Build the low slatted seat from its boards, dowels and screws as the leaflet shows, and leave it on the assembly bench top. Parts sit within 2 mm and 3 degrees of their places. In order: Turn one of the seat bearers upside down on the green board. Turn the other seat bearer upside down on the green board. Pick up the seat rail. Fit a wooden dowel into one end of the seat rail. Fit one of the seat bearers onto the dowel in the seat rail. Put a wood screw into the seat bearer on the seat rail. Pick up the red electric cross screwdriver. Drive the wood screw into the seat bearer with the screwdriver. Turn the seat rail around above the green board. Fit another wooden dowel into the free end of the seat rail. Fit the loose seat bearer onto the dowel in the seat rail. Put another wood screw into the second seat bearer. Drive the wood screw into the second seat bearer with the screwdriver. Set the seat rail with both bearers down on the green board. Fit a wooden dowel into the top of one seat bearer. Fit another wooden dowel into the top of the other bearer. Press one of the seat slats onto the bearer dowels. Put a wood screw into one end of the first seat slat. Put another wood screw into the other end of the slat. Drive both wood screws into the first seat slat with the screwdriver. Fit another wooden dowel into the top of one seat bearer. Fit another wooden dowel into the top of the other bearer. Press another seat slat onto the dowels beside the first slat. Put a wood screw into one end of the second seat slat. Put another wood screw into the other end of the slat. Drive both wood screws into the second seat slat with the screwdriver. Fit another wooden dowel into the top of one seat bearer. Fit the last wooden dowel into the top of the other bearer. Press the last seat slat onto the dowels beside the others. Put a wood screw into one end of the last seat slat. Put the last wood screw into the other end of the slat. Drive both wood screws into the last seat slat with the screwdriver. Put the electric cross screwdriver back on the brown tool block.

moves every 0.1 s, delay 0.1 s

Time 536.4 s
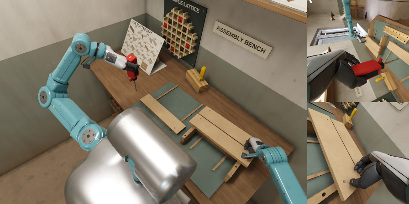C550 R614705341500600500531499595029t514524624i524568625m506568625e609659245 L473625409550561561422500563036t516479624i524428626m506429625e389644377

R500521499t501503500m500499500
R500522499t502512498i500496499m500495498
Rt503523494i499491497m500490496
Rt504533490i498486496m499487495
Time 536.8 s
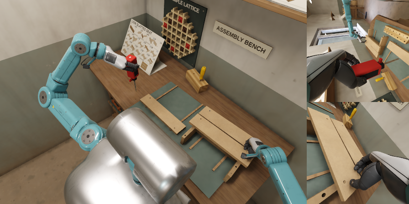C550 R614706341500600501531499595029t514523624i523567625m506566625e609660245 L473625409550561561422500563036t516479624i524428626m506429625e389644377

Rt504530491m499492497
R501519502t501495502i501510503m500511504
Rt499479507i502516506
Rt500475507i503519506m501514505
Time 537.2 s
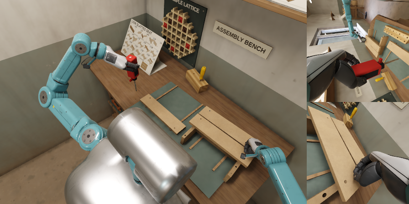C550 R614707341500600501531499595000t516545618i522554620m505556621e609660245 L473625409550562561422500563036t516479624i524428626m506429625e389644377

Rt499474506i503520505m501511504
R499511498t499473505i503519504m501510503
R499500497t499472504i503519503m501509503
R491493505t499476503i502514502e501493507
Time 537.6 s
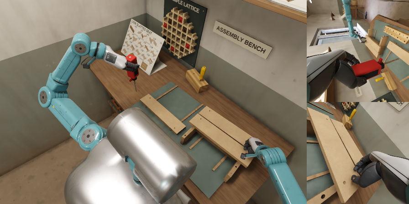C550 R614706342501600502531498595021t516532623i524567625m506569625e609660245 L473625409550562561422500563036t516479624i524428626m506429625e389644377

R478490518t499485501m500501501
R465490531t500506500i499495500m500497500
R457495537t500514499i498490499m499495499
R454498540t500515499i498490499
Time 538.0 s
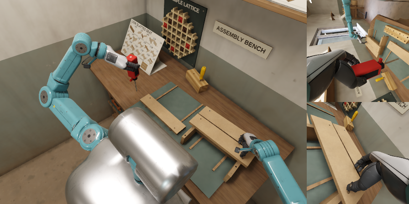C550 R605703348500600500531500595050t515510626i525579627m507573627e608659252 L473625409550562561422500563036t516479624i524428626m506429625e389644377

R454500541i499494499e488501549
R454500541t500504499m500499499e484499550
R453500541e480500549
R455500539e477501546
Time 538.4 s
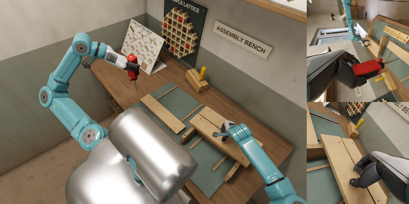C550 R586703365500600500532500595029t515525625i524569625m506569626e604659273 L473625409549562561422500563036t516479624i524428626m506429625e389644377

R459501536e475501542
R463500532e475500536
R468500527e477499530
R475502521
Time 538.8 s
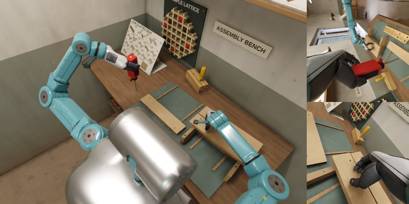C550 R569703380500600500531500595028t515525624i524568625m506569625e593659291 L473625409549562561422500563036t516479624i524428626m506429625e389644377

R482506516
R489509510
R496512504
R499512500
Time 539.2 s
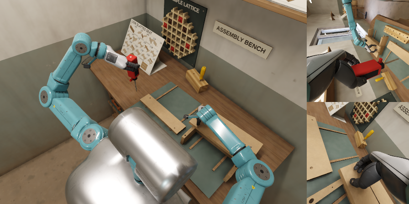C550 R560705387500600500532500595028t515525624i524568625m506569625e586660299 L473625409549562561422500563036t516479624i524428626m506429625e389644377

R501514499
R501517499
R501518499
R501519499
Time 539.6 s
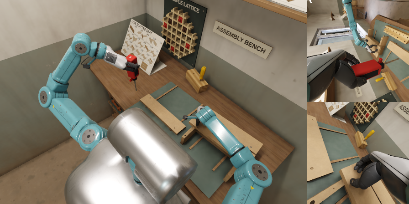C550 R560706388500600501531499595028t515525624i523568625m506569625e586661299 L473625409550561561422500563036t516479624i524428626m506429625e389644377

R501520499t501500501
R501520499
Ri501501500
hold
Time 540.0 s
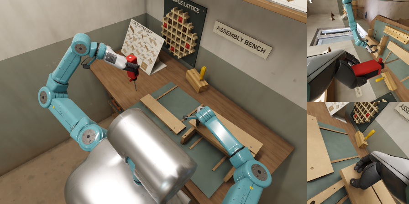C550 R560706388500600500531500595028t514525624i523568625m506568625e586662299 L473625408550561561422500563036t516479624i524428626m506429625e389644377

hold
R502521499t502501502m500500501
R502522499
R502523498
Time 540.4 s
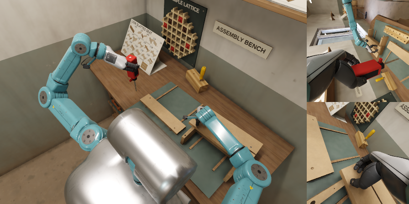C550 R560706388499600500531500595028t514525625i524569625m506568625e585662299 L473625408550561561422500563036t516479624i524428626m506429625e389644377

Rt503500501
Rm501500500
hold
hold
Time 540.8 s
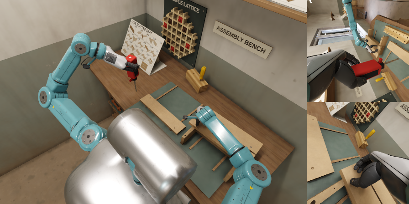C550 R560706388499600500531500595027t514526625i524569625m507568625e585662299 L473625408550561561422500563036t516479624i524428626m506429625e389645377

R502523499t504499500
hold
R502518499
R502510498m499501501
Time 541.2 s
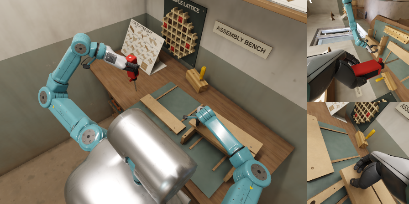C550 R560707388499600500531500595028t514525624i524569625m507568625e585662299 L473625408550561561422500563036t516479624i524428626m506429625e389645377

R502502498t504500501i499499500
R501494499
R500491499
R500492499t499500500
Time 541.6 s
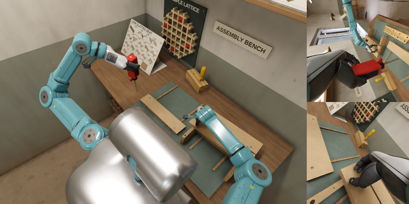C550 R560705388500600499531501595028t518525625i523568625m506568626e586661299 L474625409550562561422500563036t516479624i524428626m506429625e389645377

Rt498500499m500500499
Rt498500499
Rt498500500
Rt499500500
hold
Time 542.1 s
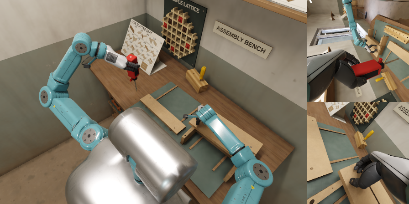C550 R560704387500600500531500595028t515525624i523568625m506568625e586660299 L473625409550562561422500563036t516479624i524428626m506429625e389644377

R500501500
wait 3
R507497494e507495494
R515493486
R525494478
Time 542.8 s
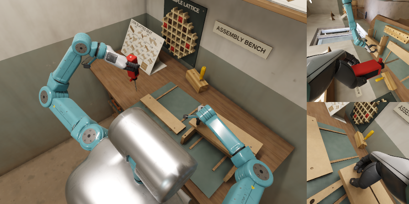C550 R561704387500600500531500595028t515525624i523568625m506568625e587660298 L473625409550562561422500563036t516479624i524428626m506429625e389644377

R533498471
R539500466
R543501462e527499456
R544501461e524498454
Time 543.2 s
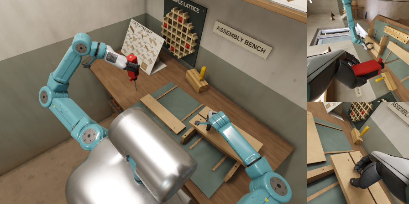C550 R574702375500600500531499595028t515525624i523568625m506568625e597660285 L473625409550562561422500563036t516479624i524428626m506429625e389644377

R545500461e520498453
R544500461e516499454
R543500462e513497455
R540501465e509497459
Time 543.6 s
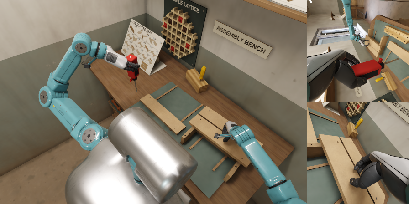C550 R593702359500600501531499595028t515525624i523568625m506568625e606659266 L473625409550562561422500563036t516479624i524428626m506429625e389644377

R537500468e506497463
R531500472e503498469
R526502477e502497475
R518507484e500501483
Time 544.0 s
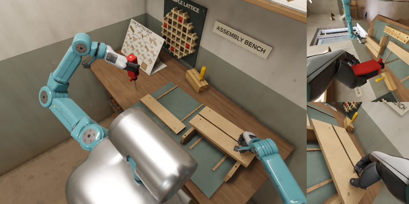C550 R608702346500600500531500595028t515525624i523568625m506568625e609658250 L473625409550562561422500563036t516479624i524428626m506429625e389644377

R511513491e500503491
R505513496e499505496
R501512499e499505499
R500511500
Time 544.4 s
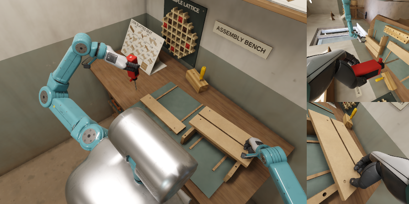C550 R613706341500600500531500595028t515525624i523568625m506568625e609659245 L473625409550562561422500563036t516479624i524428626m506429625e389644377

R500514499
R500517499
R500519500
R500520499
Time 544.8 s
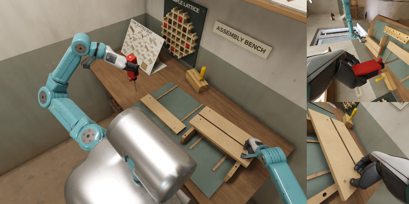C550 R613706341500600501531499595028t515525624i523568625m506568625e609659245 L473625409550562561422500563036t516479624i524428626m506429625e389644377

R500521499i501501501
hold
Rt500502501i501502501
hold
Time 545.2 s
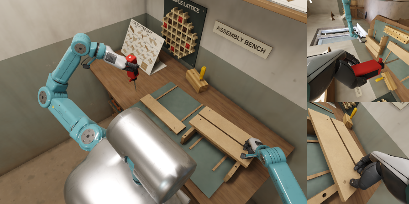C550 R613707341500600501531499595029t515524624i523566625m506568625e609659245 L473625409550561561422500563036t516479624i524428626m506429625e389644377

Rt500503501i501503500
Rt501503501i501504501
R500521498i501503500
R501523498t501503500i500503500
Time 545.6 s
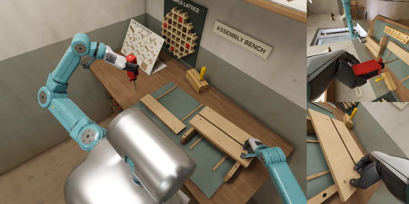C550 R613707341500600500531500595029t514524625i524568625m506568625e609659246 L473625409550561561422500563036t516479624i524428626m506429625e389644377

hold
R501523499t502503500i500501500
hold
hold
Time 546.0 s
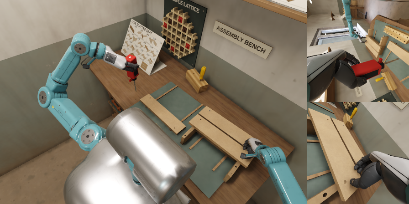C550 R613707341500600500531500595029t514525624i524569625m506568625e609659246 L473625409550561561422500563036t516479624i524428626m506429625e389644377

Rt502504500
R501521498t501505500i500499500m500498500
R501514498t501506500i500496500m500496500
R501506499
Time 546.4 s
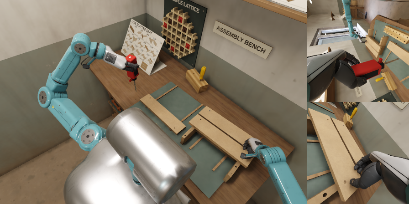C550 R613707341500600500531500595029t514525624i524569625m506568625e609659246 L473625409550561561422500563036t516479624i524428626m506429625e389644377

R500498499i499495500m500496500
R499489500t500503499i499498500m501500500
R493478502501498500500t501515496i499494499m500494498
R484471504501496500500t503528490i498487496m499488495
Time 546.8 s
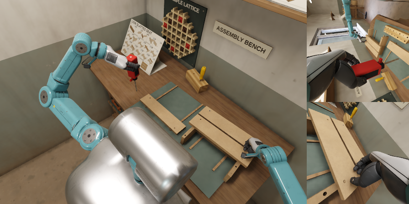C550 R613704341500600499531501595020t515530624i524565625m507564625e609658245 L474625409550562561422500563036t516479624i524428626m506429625e389644377

R468472508501492500500t500498501i500499500m500500501
R454477511500489500500t500499501i500499500m500500501e501490515
R443484514500488500500t499486504i501505502m501506503e500492522
R438490515500489500500t499492502e498496528
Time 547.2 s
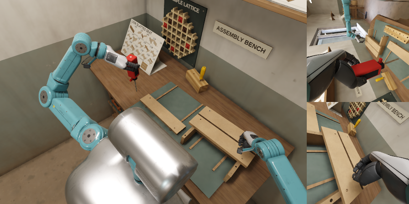C550 R601694344500600500521500598006t516539622i523560624m506559624e609655249 L473625409550562561422500563036t516479624i524428626m506429625e389644377

R436496515500489500500m500503501e495499534
R436500515500489500500
R437505516500490500500
R437509516500490501500
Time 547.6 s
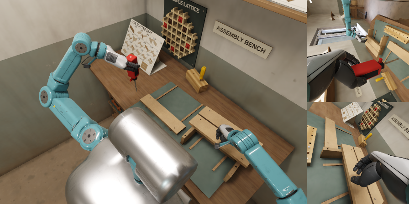C550 R575691350500600500505500600016t515531624i523562625m506562625e608654262 L473625409550562561422500563036t516479624i524428626m506429625e389644377

R437513515500489501500
R438516514500489500500e481508541
R441520514500489500500e478510539
R445523514500489500500e476514535
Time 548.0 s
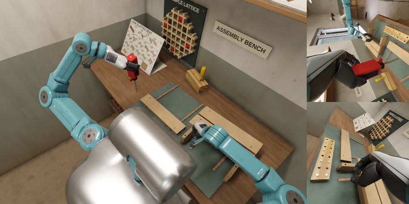C550 R548696357500600500490500600017t515531624i523562625m506563625e601657279 L473625409549562561422500563036t516479624i524428626m506429625e389644377

R453527511500490501500e477517528
R462529509501491501500
R477530505501494500500
R489528502501497500500
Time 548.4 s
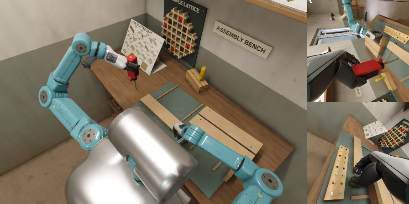C550 R528707361500600500476500597017t515531624i523562625m506563625e591664292 L473625409549562561422500563036t516479624i524428626m506429625e389644377

R496519500
hold
hold
hold
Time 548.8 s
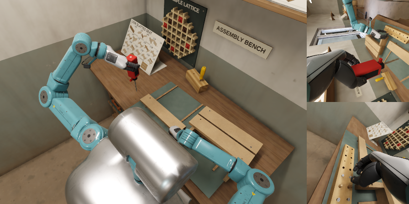C550 R525715362500600500473500596017t515531624i523562625m506563625e589669293 L473625409550562561422500563036t516479624i524428626m506429625e389644377

hold
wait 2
R501509501
R501518501
R500520500
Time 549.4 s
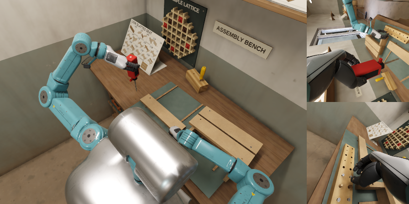C550 R525717362500600500473500596017t515531624i523562625m506563625e589669292 L473625409550562561422500563036t516479624i524428626m506429625e389644377

R500515500
R500509500
hold
hold
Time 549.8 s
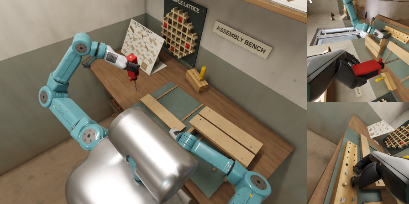C550 R525722362500600501473499596017t515531624i523562625m506563625e588673291 L473625409550562561422500563036t516479624i524428626m506429625e389644377

Rt500505500i500495500m500495500
hold
Rt500506500i500495500m500495500
Rt501507500i500495500m500495500
Rt501507500i500495500m500495500
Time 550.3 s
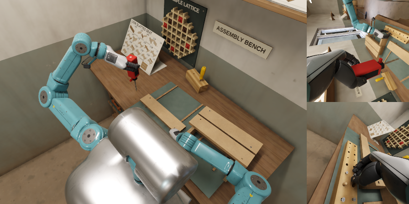C550 R525722362500600500473500596010t515533625i524558625m506558625e588673291 L473625409550562561422500563036t516479624i524428626m506429625e389644377

Rt500508499i500494500m500495500
Rt500506498i500498499m500498499
Rt500506498i500498499m500498499
hold
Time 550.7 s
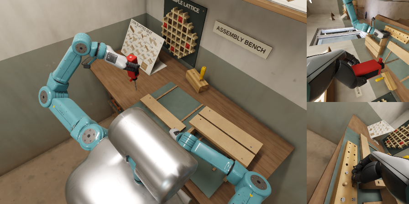C550 R525722362500600500473500596000t515538625i524553625m506553625e588673291 L473625409550562561422500563036t516479624i524428626m506429625e389644377

hold
hold
R500500500
R501498500
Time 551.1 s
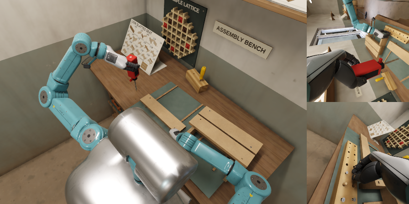C550 R525722362500600500473500596000t515539625i524553625m506552625e588673291 L473625409550562561422500563036t516479624i524428626m506429625e389644377

R500495500
R500493500
R500491500
R500490500
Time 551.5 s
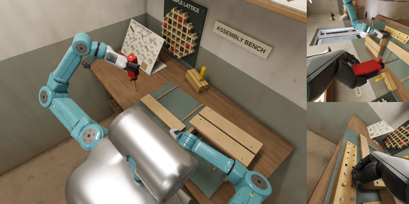C550 R525721362500600500473500596000t515539624i524553626m506552625e588672292 L473625409550562561422500563036t516479624i524428626m506429625e389644377

R500488500e502490503
R500486500
R500485500
R501483499
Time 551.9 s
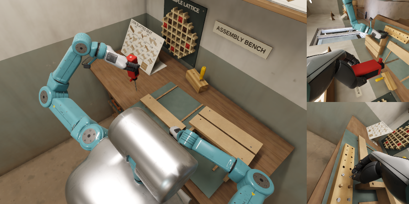C550 R526716362500600501473500596000t515539624i524553626m506552625e589669292 L473625409550562561422500563036t516479624i524428626m506429625e389644377

R505478498
R512472496
R524468492
R536468487499501500500
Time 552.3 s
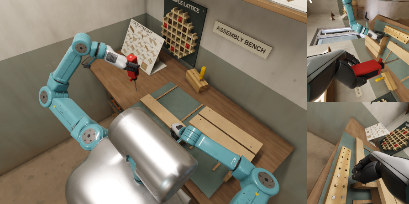C550 R528707362500600501473499596000t515539624i524553626m506552625e591664292 L473625409550562561422500563036t516479624i524428626m506429625e389644377

R546470484
R551473483500501500500e525481461
R553477482500501500500
R555480481499502500500
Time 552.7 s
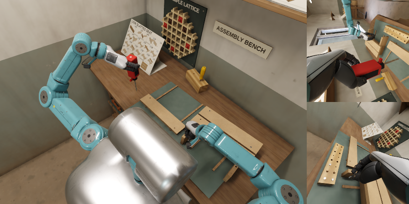C550 R546694356500600500474500597000t515539624i524553626m506552625e601656279 L473625409550562561422500563036t516479624i524428626m506429625e389644377

R556484481
R557487481500501500500
R558491480500501500500
R558494480
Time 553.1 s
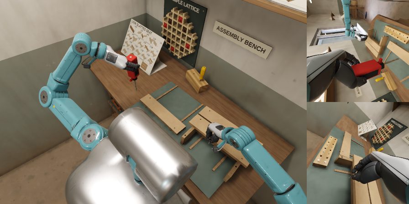C550 R569687348500600500476500597000t515539624i524553626m506552625e608653261 L473625409550562561422500563036t516479624i524428626m506429625e389644377

R557499481499502500500
R554503482e502498471
R548507483
R541510486500501499500
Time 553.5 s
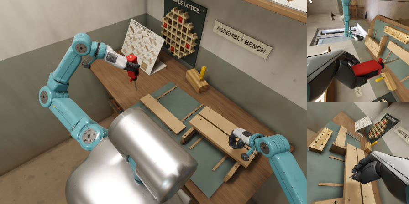C550 R592686340499600500478500598000t515539624i524553626m506552625e610652247 L473625409550562561422500563036t516479624i524428626m506429625e389645377

R531516490
R522519492500501499500
R512519496
R505516498
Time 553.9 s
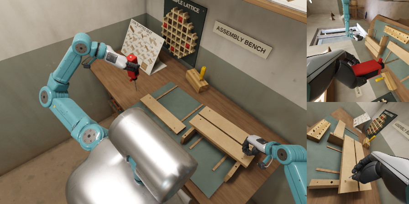C550 R606692335500600500479500598000t515539624i524553626m506552625e609655241 L473625409550562561422500563036t516479624i524428626m506429625e389645377

R500510500
hold
hold
hold
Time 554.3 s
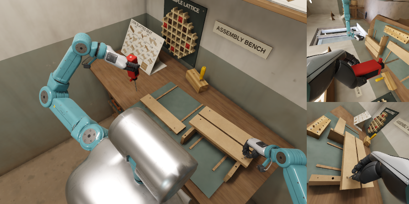C550 R608696335500600500479500598000t515539624i524553626m506552625e609656241 L473625409550562561422500563036t516479624i524428626m506429625e389645377

hold
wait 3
R500503500501500503500
R499506499501500504500
R500505499501500503500
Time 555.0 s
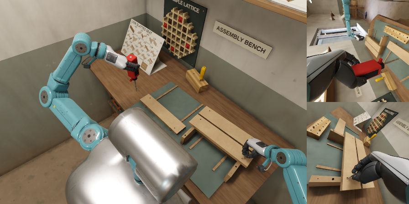C550 R607697335498600501480499598000t515539624i524553626m506552625e609657241 L473625409550562561422500563036t516479624i524428626m506429625e389645377

hold
hold
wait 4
R500501500
R500502500
